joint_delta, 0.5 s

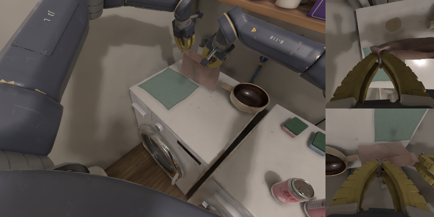R joints 85 14 -82 84 -146 94 -109, 729 37 214, 45 15 -88, 38 86 34, 5. L joints 105 23 -119 69 -97 68 -3, 803 180 213, 32 -7 -94, -45 -89 -9, 2. Head 21 52. Camera 90 27 628, 57 22 -79, 36 -93 0

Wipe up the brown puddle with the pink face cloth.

R453481496416494417478501 L433482511440467412530500
